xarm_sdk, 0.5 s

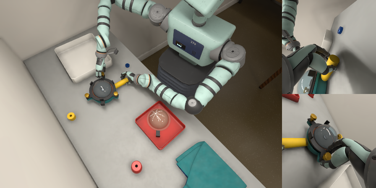R 494 -321 86, -1 -1 -100, 94 35 -2, 32, tips 13 17 105, 18 61 105, 3 62 106. L 411 -214 23, 36 -39 -84, 19 92 -35, 25, tips 11 -20 104, 17 -58 105, 2 -58 105. Base. Camera 816 268 979, -37 -31 -88, -66 75 1
right.set_servo_cartesian([494.5, -321.0, 86.3, -178.9, 0.4, 110.2])
right.set_gripper_position(343)
right.move_thumb(13.1, 16.7, 104.5)
right.move_index(18.1, 61.3, 105.3)
right.move_middle(3.4, 62.3, 105.8)
left.set_servo_cartesian([411.2, -214.1, 22.6, -157.6, 24.0, 178.0])
left.set_gripper_position(267)
left.move_thumb(11.3, -20.2, 104.0)
left.move_index(17.1, -58.0, 105.0)
left.move_middle(1.8, -58.3, 105.3)
base.move(0.0, 0.0, 0.0)

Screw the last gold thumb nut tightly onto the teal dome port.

right.set_servo_cartesian([495.9, -322.5, 87.4, -179.8, -0.3, 164.3])
right.set_gripper_position(344)
right.move_thumb(13.2, 16.0, 104.5)
right.move_index(18.1, 61.4, 105.3)
right.move_middle(3.4, 62.6, 105.7)
left.set_servo_cartesian([411.7, -213.9, 22.1, -157.7, 23.9, 178.2])
left.set_gripper_position(110)
left.move_thumb(21.2, -71.5, 68.0)
left.move_index(16.4, -19.6, 82.0)
left.move_middle(4.5, -33.5, 92.4)
base.move(-0.1, 0.0, 0.0)
